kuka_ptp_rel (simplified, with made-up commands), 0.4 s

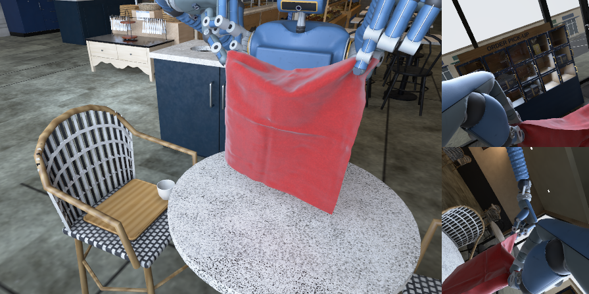R joints 122 25 71 63 -13 -42 -82, 848 15 1178, 50 44 -75, -6 88 47, 0, tips 25 64 198, 30 87 200, 11 72 100, -19 70 89. L joints 150 10 -8 65 42 -37 -43, 905 339 1200, 33 -27 -91, -92 11 -37, 0, tips 26 -58 199, 35 -79 199, 11 -72 101, -18 -69 90. Torso joints 55. Camera 1571 354 1345, -79 -39 -48, -45 90 1

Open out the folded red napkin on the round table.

R: SET_thumb({thumb_x 0.1, thumb_y 1.0, thumb_z -0.5})
R: SET_middle({middle_x 0.0, middle_y -0.1, middle_z 1.1})
R: SET_ring({ring_x 0.0, ring_y -1.1, ring_z 1.1})
